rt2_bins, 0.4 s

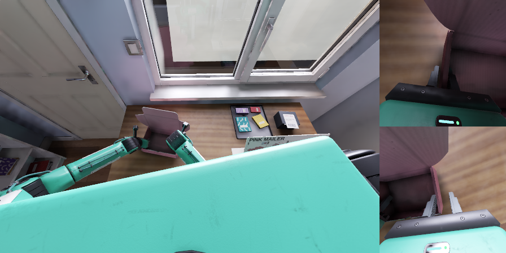R 428 -28 122, 30 -11 -95, -41 -91 -2, 32. L 546 197 25, 49 -23 -84, -42 -91 0, 21. Base. Head -12 60. Camera 118 -10 865, 49 -11 -87, -21 -98 0

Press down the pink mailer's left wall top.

0 108 54 151 143 139 130 11 127 127 115 128 128 128 221 128 128 128 128 128
